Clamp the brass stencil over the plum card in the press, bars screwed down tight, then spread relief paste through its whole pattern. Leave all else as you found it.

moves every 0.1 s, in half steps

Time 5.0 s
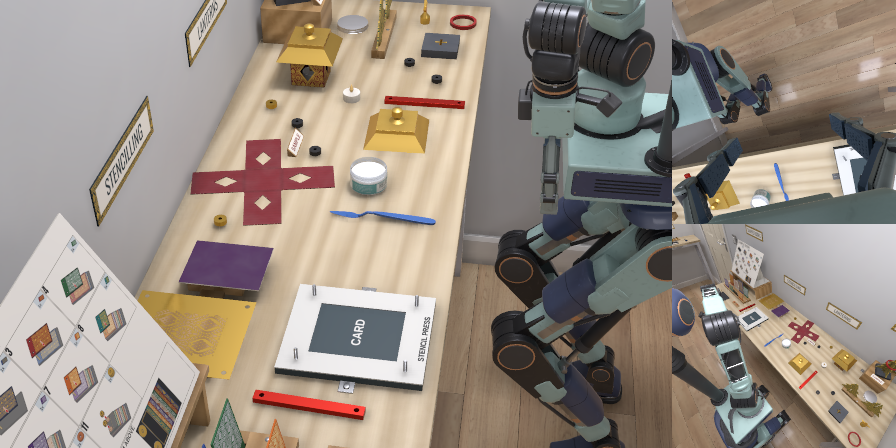C539 R579740574509599510481512402138e605650645

hold
R500496500
R500484500e500484500
R500468500e500466500
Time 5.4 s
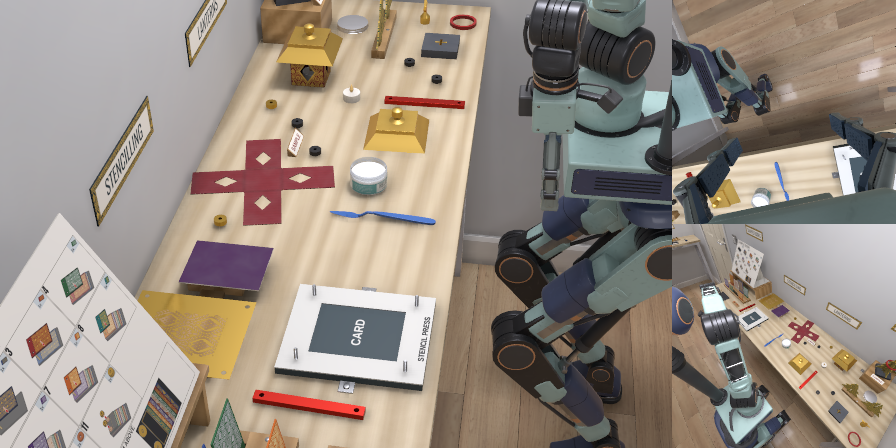C539 R579737574509599510481512402138e605648646

R500454500e500458500
R500450500e502458502
R500452500e500460500
R500458500e500458500
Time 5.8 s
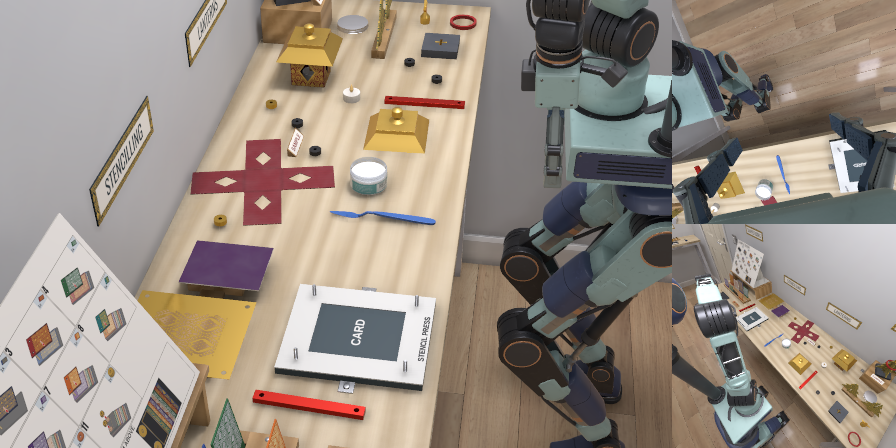C539 R579726574509599510481511402138e605639646

R500462500e500460498
R500462500e500460500
R500460500e500460500
R500464500e498460500
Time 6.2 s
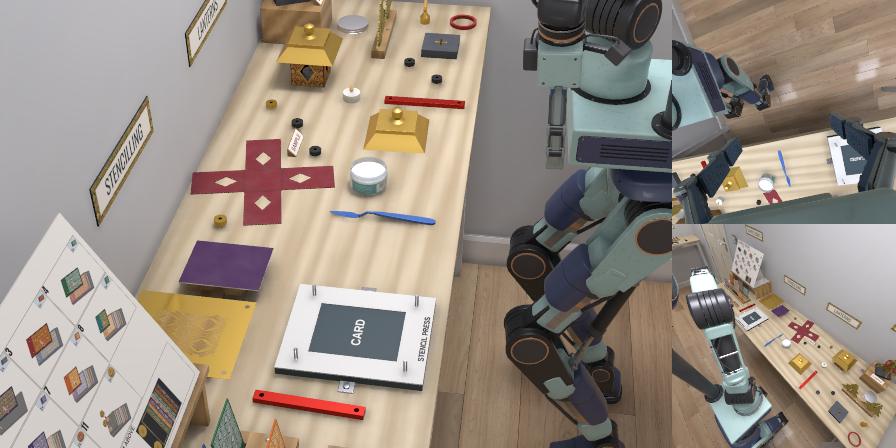C539 R579718574509599510481511402138e605630646

R500474500e498460498
hold
R500498500
hold
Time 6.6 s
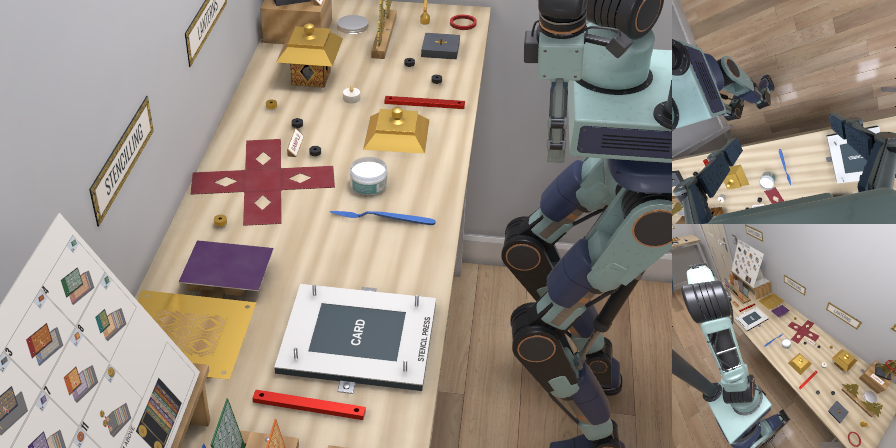C539 R579716574509599510481512402138e605625645

hold
hold
R478502519
R457506541498500502496
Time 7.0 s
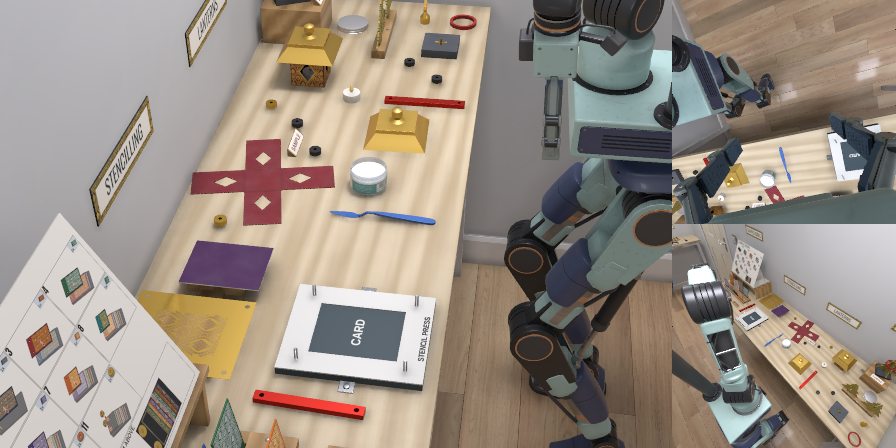C539 R577716575509599510481512402138e605625646

R433510564
R421512578498500502493
R410514587498500502500
R406514592498500502497
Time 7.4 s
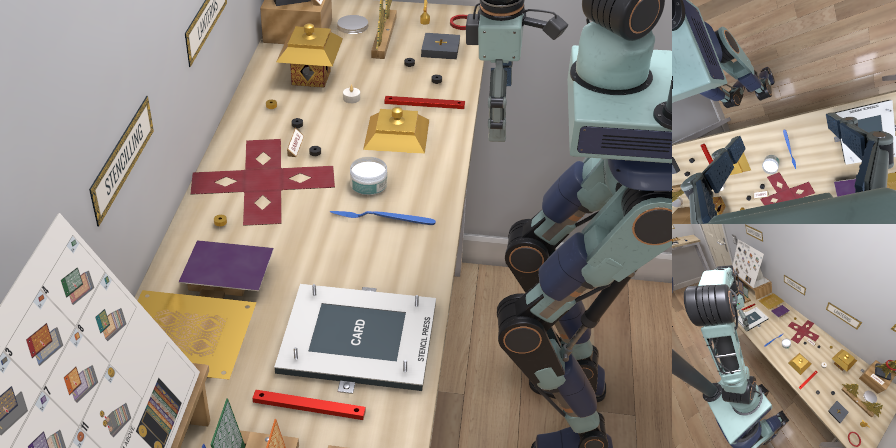C539 R560719591508599508481509402131e606624652

R408514587498500504500
R410514587498498504497
R410514587
R410514587498500504497
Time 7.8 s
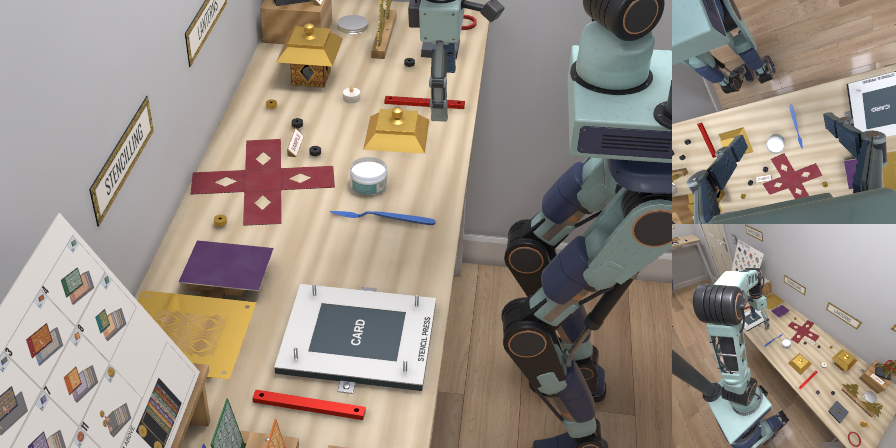C539 R537722612506600506482507402124e602624655

R408514587
R408514589498500504500
R408514587498500504500
R408514589498500504500
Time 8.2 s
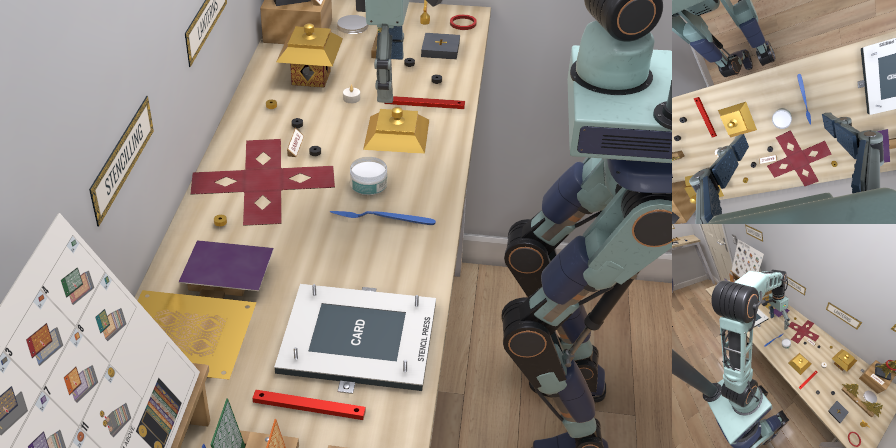C539 R516725632504600504482504402122e593627657

R410514587498500504500
R406514590498500504497
R406516590498500504500
R408516589498500504500
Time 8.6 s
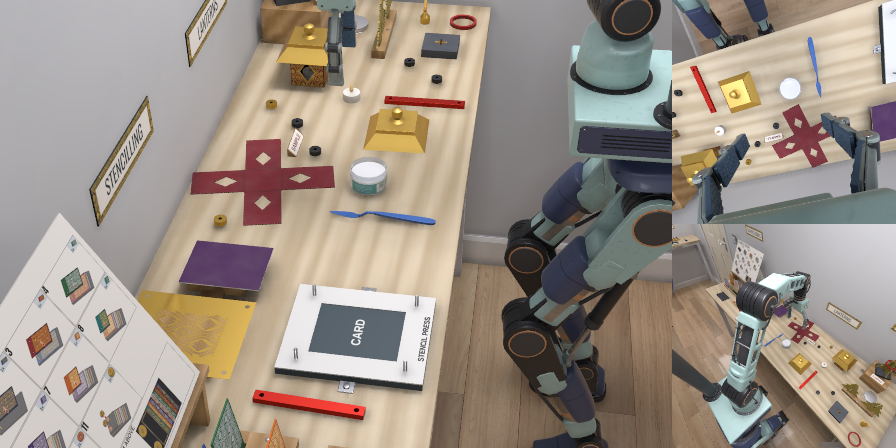C539 R496728651502600502482502402119e579632661

R411514585498500504500
R417512578498500504500
R435510562
R457508541498500502500
